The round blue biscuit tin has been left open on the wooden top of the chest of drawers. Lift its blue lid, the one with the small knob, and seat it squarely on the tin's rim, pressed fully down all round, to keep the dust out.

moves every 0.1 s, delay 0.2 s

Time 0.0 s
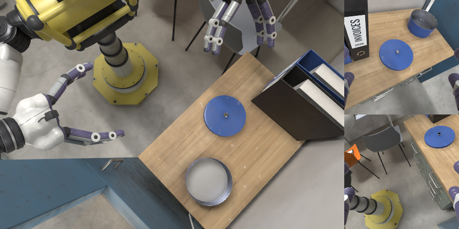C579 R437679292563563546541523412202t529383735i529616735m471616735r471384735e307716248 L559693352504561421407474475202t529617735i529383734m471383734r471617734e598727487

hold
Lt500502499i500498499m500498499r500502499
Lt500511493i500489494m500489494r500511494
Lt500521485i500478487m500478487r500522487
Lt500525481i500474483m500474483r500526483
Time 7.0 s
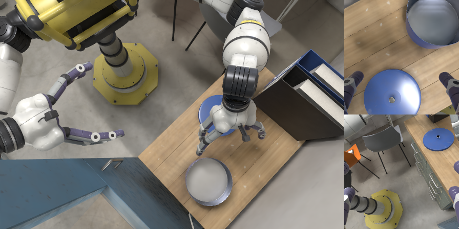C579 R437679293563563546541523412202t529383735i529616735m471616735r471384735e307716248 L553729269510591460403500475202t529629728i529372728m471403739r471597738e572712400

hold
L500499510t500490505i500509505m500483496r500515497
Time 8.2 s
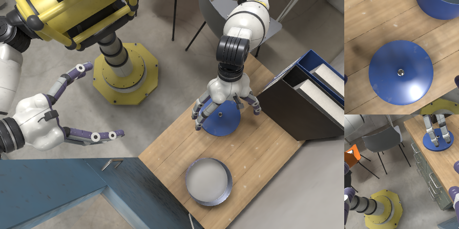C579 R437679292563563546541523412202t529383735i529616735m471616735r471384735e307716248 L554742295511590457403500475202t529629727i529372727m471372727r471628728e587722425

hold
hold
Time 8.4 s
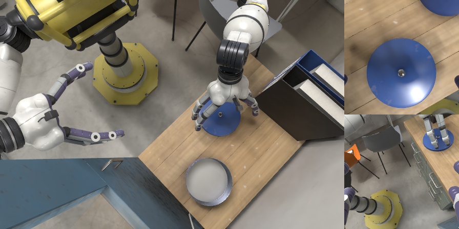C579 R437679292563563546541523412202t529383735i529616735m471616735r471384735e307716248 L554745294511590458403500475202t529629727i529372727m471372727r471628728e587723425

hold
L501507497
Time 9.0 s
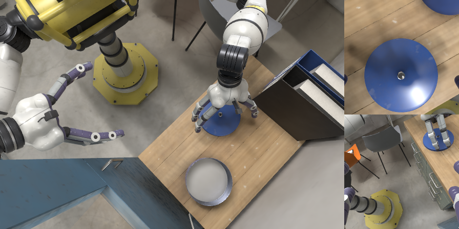C579 R437679292563563546541523412202t529383735i529616735m471616735r471384735e307716248 L554749293510591459403500475202t529629727i529372727m471372727r471628728e587724425

L500518500
L500512501
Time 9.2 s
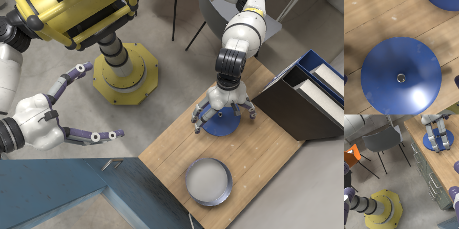C579 R437679292563563546541523412202t529383735i529616735m471616735r471384735e307716248 L554756293511591459403500475202t529629727i529372727m471372727r471628728e587728426

L500508500
L500504500
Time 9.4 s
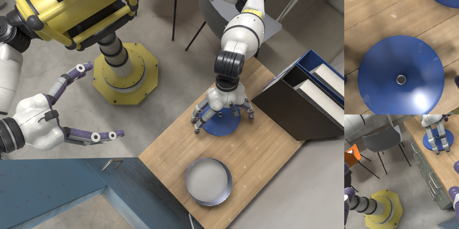C579 R437679292563563546541523412202t529383735i529616735m471616735r471384735e307716248 L554758293511590459403500475202t529629727i529372727m471372727r471628728e587729427

hold
hold
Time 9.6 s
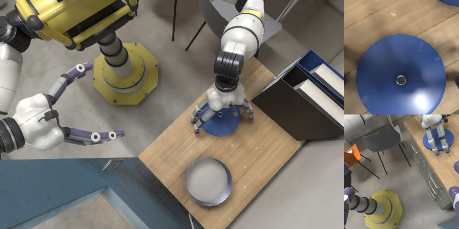C579 R437679292563563546541523412202t529383735i529616735m471616735r471384735e307716248 L554760293511590459403500475202t529629727i529372727m471372727r471628728e587730427

hold
Lm500505504r500495504
Lm500514506r500486506
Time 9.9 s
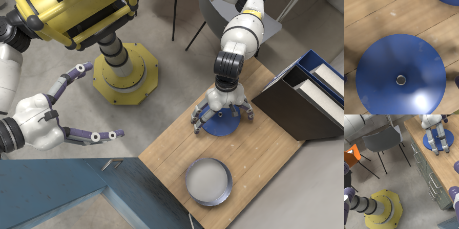C579 R437679292563563546541523412202t529383735i529616735m471616735r471384735e307716248 L554760293511590459403500475202t529629727i529372727m471372727r471628728e587730427

Lm500514506r500486506
Lm500515505r500485505
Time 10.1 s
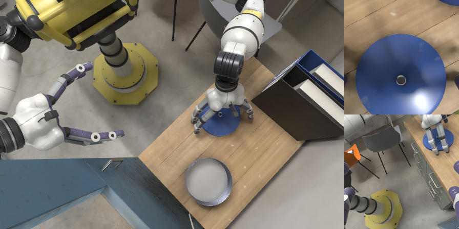C579 R437679292563563546541523412202t529383735i529616735m471616735r471384735e307716248 L554760293510590459403500475202t529629727i529372727m471377731r471622731e587730427

Lm500515504r500485504
Lm500515504r500485504
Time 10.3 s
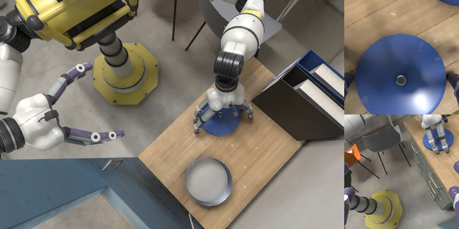C579 R437679292563563546541523412202t529383735i529616735m471616735r471384735e307716248 L554760293510590459403500475202t529629727i529372727m471386734r471613734e587730427

Lm500515504r500485504
hold
hold
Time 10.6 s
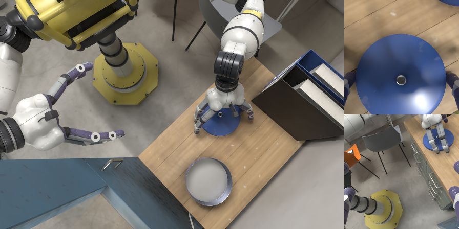C579 R437679292563563546541523412202t529383735i529616735m471616735r471384735e307716248 L554760293510590459403500475202t529629728i529372727m471389734r471610735e587730427

hold
L500494500
L500486499
L500474497
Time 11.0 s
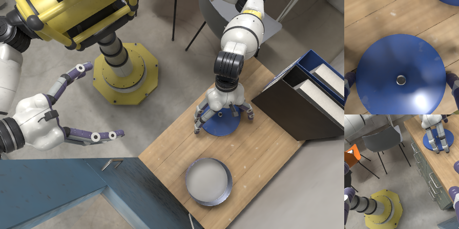C579 R437679292563563546541523412202t529383735i529616735m471616735r471384735e307716248 L554760293510590459403500475202t529629727i529372727m471389735r471610735e587730427

L498465494
L497458486
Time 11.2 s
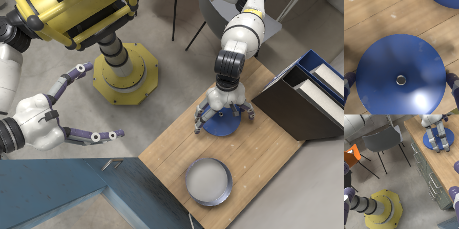C579 R437679292563563546541523412202t529383735i529616735m471616735r471384735e307716248 L554756292510590458403500475202t529629727i529372727m471389735r471610735e587729427

L494455478
L492458468
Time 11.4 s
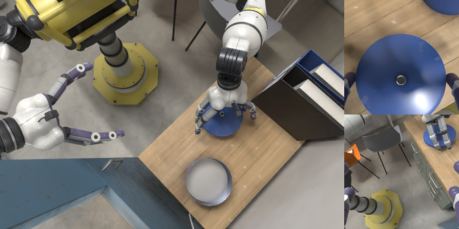C579 R437679292563563546541523412202t529383735i529616735m471616735r471384735e308716248 L554746290510590458403499476202t529629727i529372727m471389735r471610735e586723422

L490464461
L489474455
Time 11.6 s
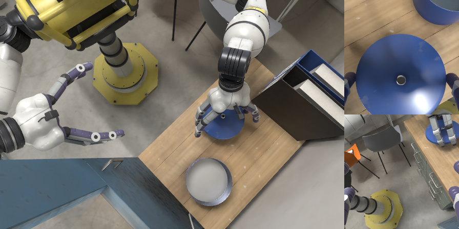C579 R437679292563563546541523412202t529383735i529616735m471616735r471384735e308716248 L552737284509591459403499476202t529629727i529372727m471388734r471610735e582717415

L489481452
L488487448
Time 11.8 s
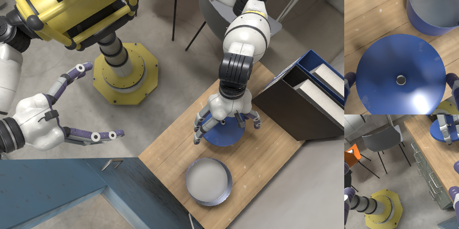C579 R437679292563563546541523412202t529383735i529616735m471616735r471384735e308716248 L550731275509591460403499476202t529629727i529372727m471389735r471610735e577711406

L487492447
L487496447
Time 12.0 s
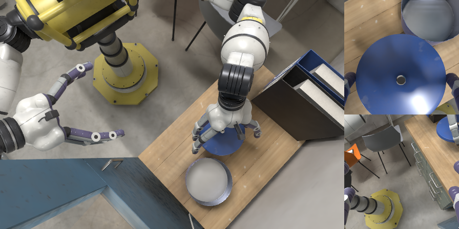C579 R437679292563563546541523412202t529383735i529616735m471616735r471384735e308716248 L548729267509591461403499476202t529629727i529372727m471388734r471610735e573709402

L487498448
L489500455e469495472
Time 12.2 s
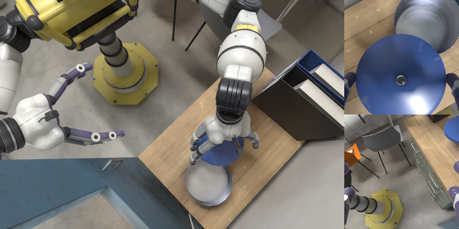C579 R437679292563563546541523412202t529383735i529616735m471616735r471384735e308716248 L546728257508592461403499476202t529629727i529372727m471389735r471610735e566705393

L492501464
L497501480
